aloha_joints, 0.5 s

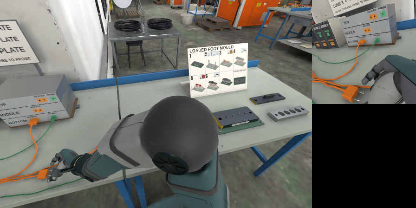R joints -56 13 134 -30 69, 338 470 39, -12 82 -56, 99 13 -2, 30, tips 15 16 124, 15 78 126, 7 43 74. Torso joints 476. Base. Head -15 42. Camera 21 151 575, 72 -19 -67, -26 -97 0
[-0.970, 0.222, 2.341, -0.516, 1.201, 0.32, 0.015, 0.016, 0.124, 0.015, 0.078, 0.126, 0.007, 0.043, 0.074, 0.476, 0.000, 0.000, 0.000, -0.264, 0.733]

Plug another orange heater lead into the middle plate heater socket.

[-0.969, 0.292, 2.344, -0.589, 1.201, 0.33, 0.015, 0.014, 0.124, 0.015, 0.079, 0.126, 0.007, 0.043, 0.074, 0.476, 0.000, 0.000, 0.000, -0.262, 0.730]
